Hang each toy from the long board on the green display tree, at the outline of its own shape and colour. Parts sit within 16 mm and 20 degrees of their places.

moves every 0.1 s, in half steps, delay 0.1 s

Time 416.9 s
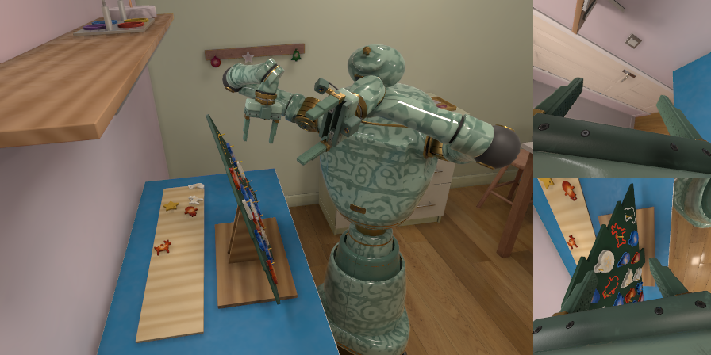C529 R483625534480598492595521521077e465592602 L512574419428515433489594533110e616590434

R398532521512484487500
R400540518510484490500
R402546518508486492500
R404552519507486494500
R406558521507486494500
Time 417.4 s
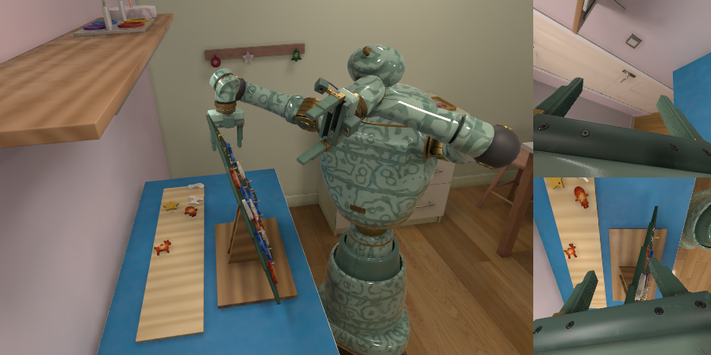C529 R457634539494600499593506537077e464602609 L512573419428515433489594533110e616590434

R409562522507486494500
R411564526505486497500
R417568531503486497500
R420572536503486497500
R423574540502488500500
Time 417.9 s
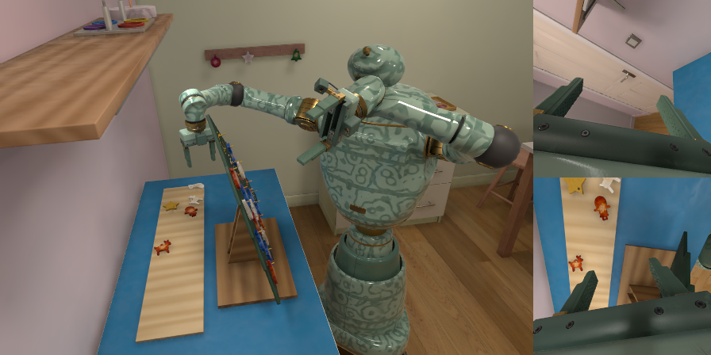C529 R433650545500600503587498549077e463607608 L512574419428515433489594533110e616590434

R427574541502488500500
R429576542500486500500
R432578544500486500500
R435580547500486500500
R439582548498486500500
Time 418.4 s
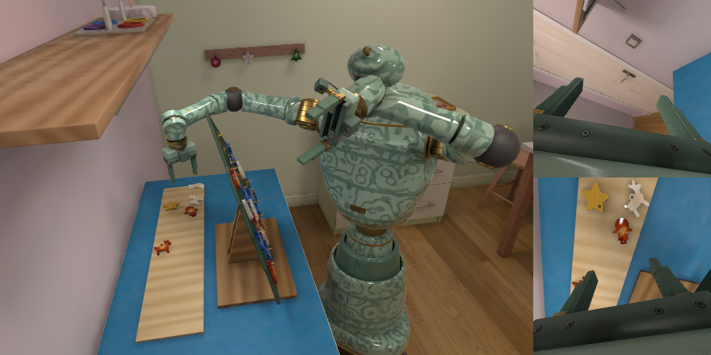C529 R414670555502600504580496560077e461612606 L512573419428515433489594533110e616590434

R441582548498484502500
R443582547497484503500
R448578544497484503500
R456572541497484503500
R468560532497486503500
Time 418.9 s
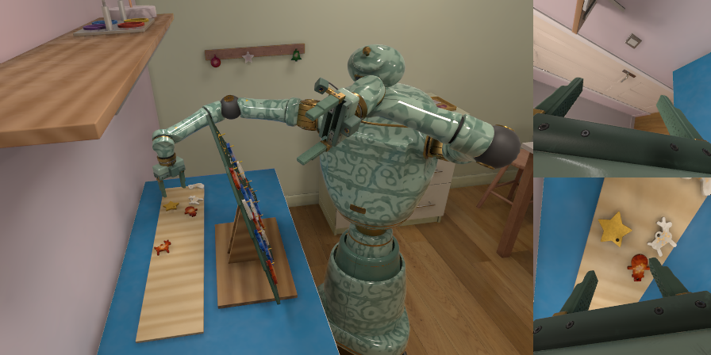C529 R398692566502600501571498571077e459618599 L512574419428515433489594533110e616590434

R479544523497488503500
R489524515
R495508505500498502500
R498500502
hold
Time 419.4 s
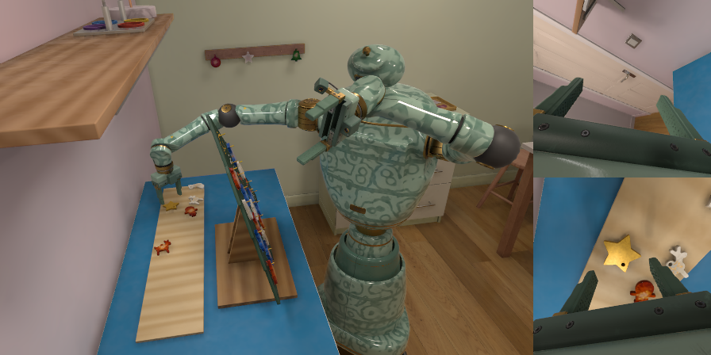C529 R393702570501600499565500576077e457623594 L512573419428515433489594533110e616590434

R500502502
R502524502
R502546500
R500546500
R500532500
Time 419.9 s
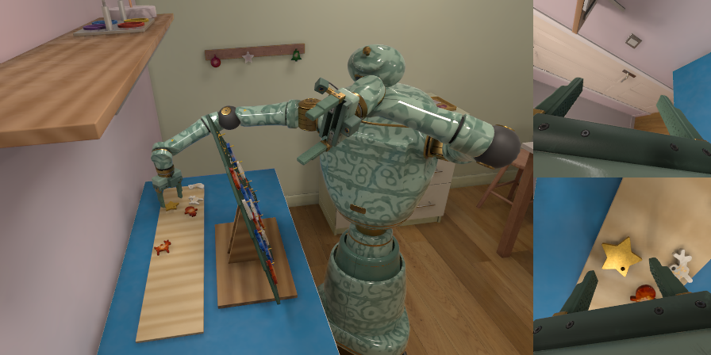C529 R393707571501600499565500576077e457626592 L512573419428515433489594533110e616590434

R500516502
R502506502500498500460
R500504502500498500460
R500502500500500500460
R500502500500502500490
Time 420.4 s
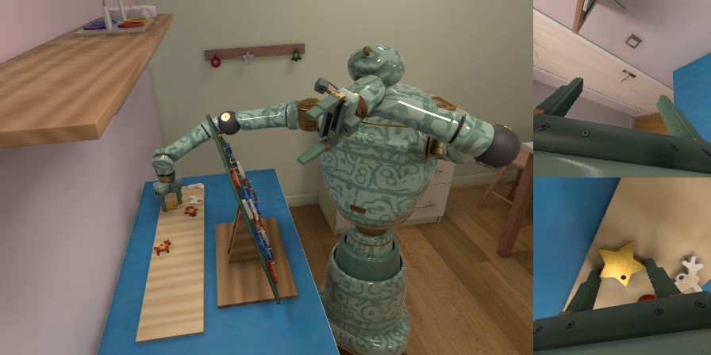C529 R393712571501600499564500577066e457629590 L512573419428515433489594533110e616590434

R500502500500500500490
R500502500500500500490
hold
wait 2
R500486502
R502468500500502500500
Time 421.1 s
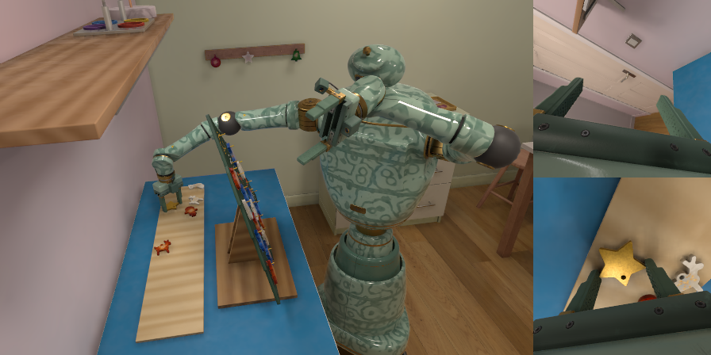C529 R393712570501600499564500576066e457630590 L512574419428515433489594533110e616590434

R506438489498510498500
R513416475495518497500
R520410461495522495500
R524416452494524493500
R525416445495526495500
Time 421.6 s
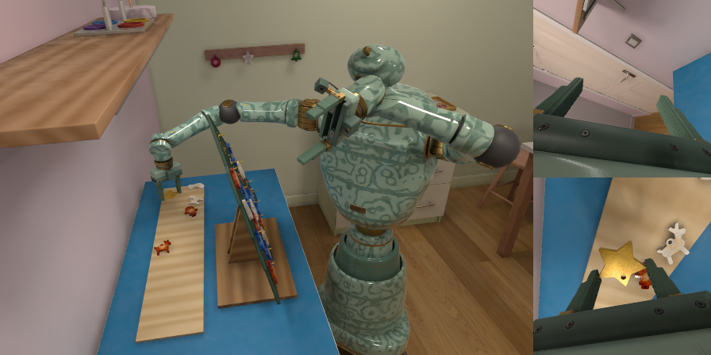C529 R396693564503600496574501567066e458620596 L512573419428515432489594533110e616590434

R529414444493526495500
R533412444493524497500
R535412443493522497500
R537412445493522497500
R540412448493522497500
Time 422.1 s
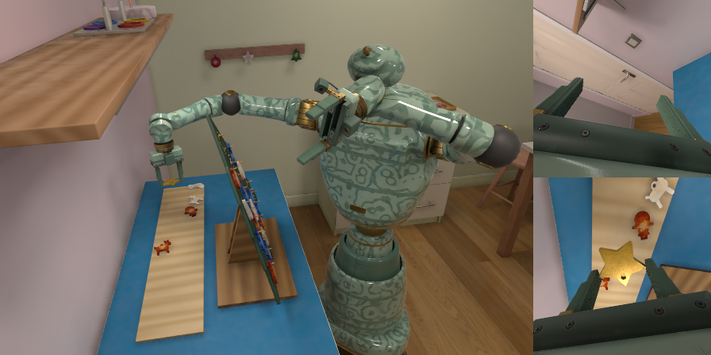C529 R403672551504599490586502550066e459613600 L512573419428515432489594533110e616590434

R543412454492522500500
R545412455492522500500
R551412460490522500500
R553412464490524500500
R556412467488524501500
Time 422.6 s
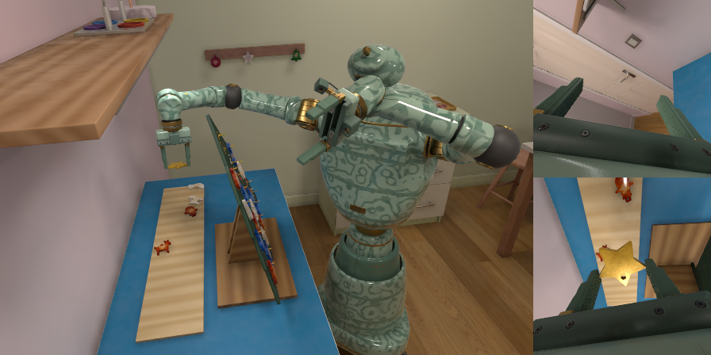C529 R417646537500598481596505528066e461607603 L512574419428515433489594533110e616590434

R559414471488524501500
R562416474486526503500e509482514
R564416474484528503500e509482512
R568418475482528502500e508484510
R568422475480528502500
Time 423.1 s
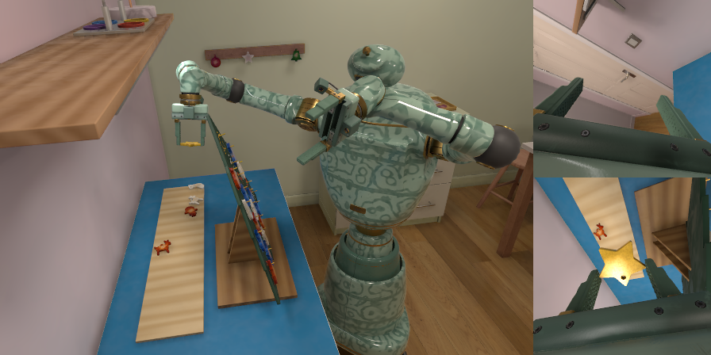C529 R433622530491595470599510502066e463603606 L512574419428515432489594533110e616590434

R566426473480530504500
R565432469479530505500
R561442468479530507500
R557448469479530507500
R552456466479532507500
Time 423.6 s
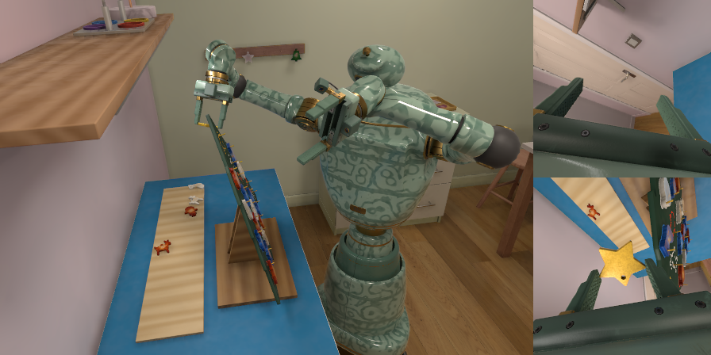C529 R450605522476587458595513472066e464598606 L512573419428515432489594533110e616590434

R548464465479530509500
R544472466482530510500
R542478466482530510500
R537484465480530511500
R535488464480530513500
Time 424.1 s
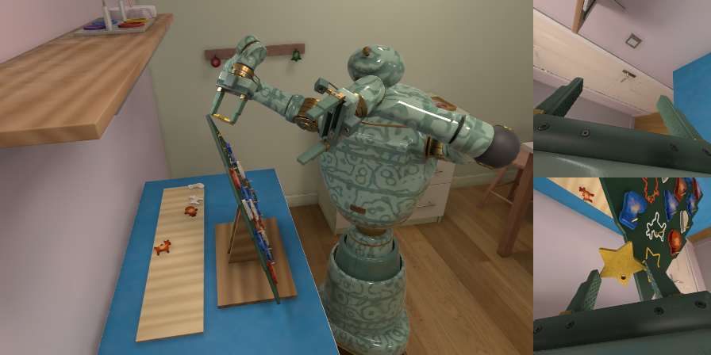C529 R463597513455576453582514444066e465591600 L512574419428515432489594533110e616590434

R531494464483532514500
R529498465485532514500
R527500465485530514500
R524504468485528516500
R518506471485530516500e527452445
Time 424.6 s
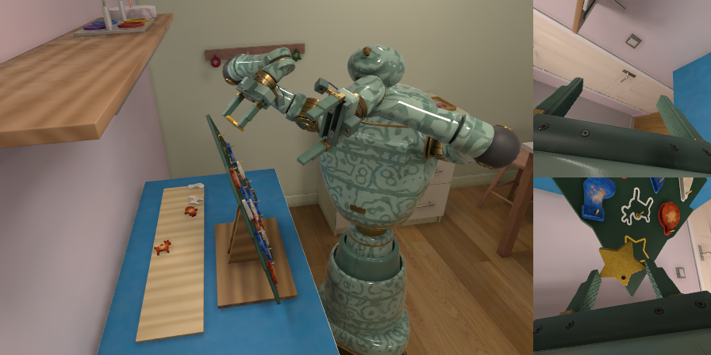C529 R470596503432561458560513421066e467580587 L512574419428515432489594533110e616590434

R514506472485530516500
R513508475485530518500
R509510477485528518500
R504508481485528518500e549454446
R500508484485528518500e561450450
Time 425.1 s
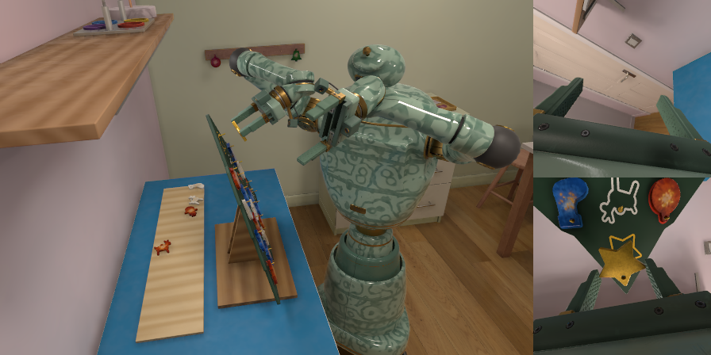C529 R473599496414543472534508406066e475569571 L512574419428515432489594533110e616590434

R497506488484528518500e557458453
R494506491485524518500e548472457
R495502495492514510500e529486473
hold
hold
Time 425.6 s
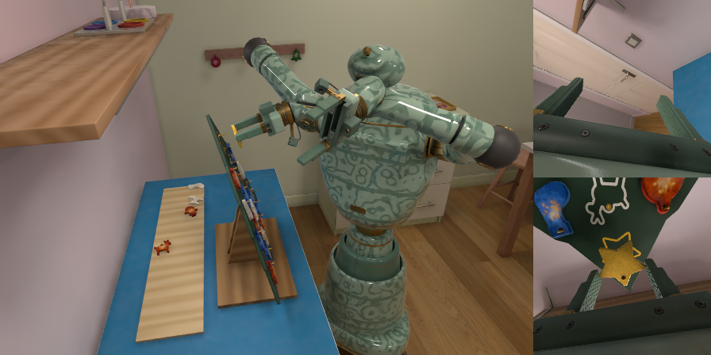C529 R472600493405529487514500401066e488559559 L512574419428515432489594533110e616590434

hold
R487506499
R473510498
R469510499
R475508499
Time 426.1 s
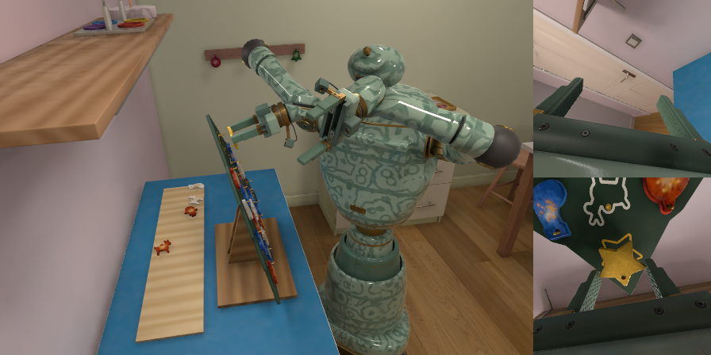C529 R468602493405529486514500401066e487560560 L512574419428515433489594533110e616590434

R479506498
R479504498
R484504500
R490504500
hold
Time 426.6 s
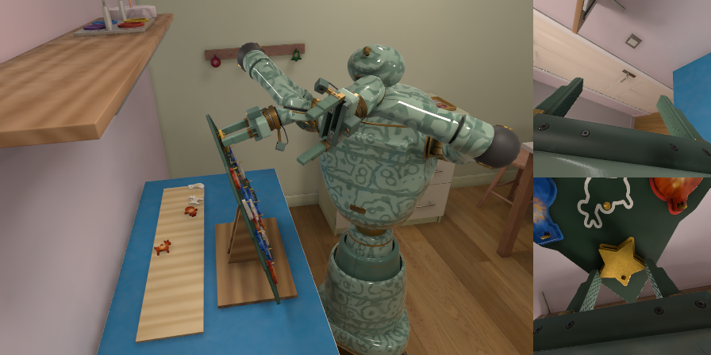C529 R462604493405529486514500401066e483563561 L512574419428515433489594533110e616590434

R500500500
hold
hold
R500498502500502500510
R500498502500502500507
hold
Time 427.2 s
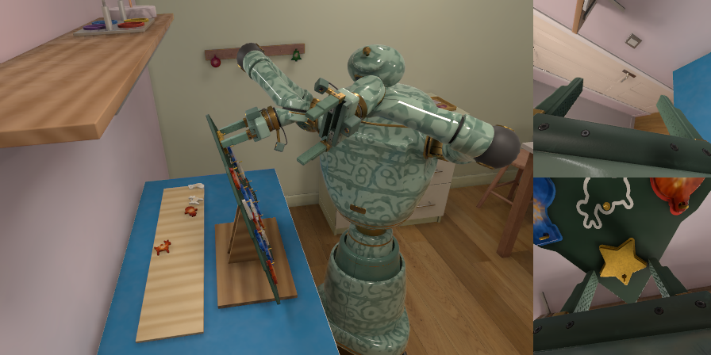C529 R462604493405529487514500401076e483563561 L512574419428515433489594533110e616590434

hold
R511496502
R529492502
R545482508499494494500
R553474517498484484500
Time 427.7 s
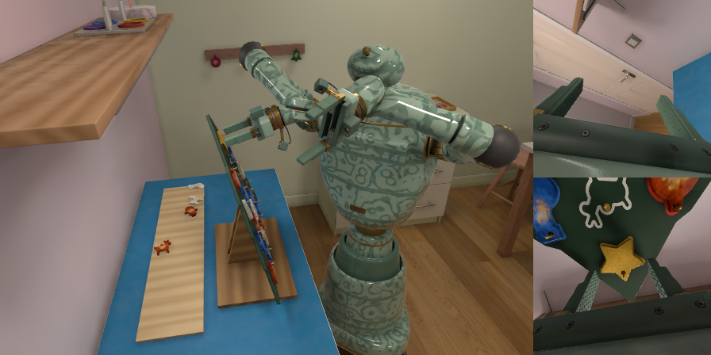C529 R466603493405530487514500401073e484562560 L512574419428515433489594533110e616590434

R539470528497476478500
R510470535496474474500
R484470540498472474500
R472468547498472474500
R461472554500472473500e449576602
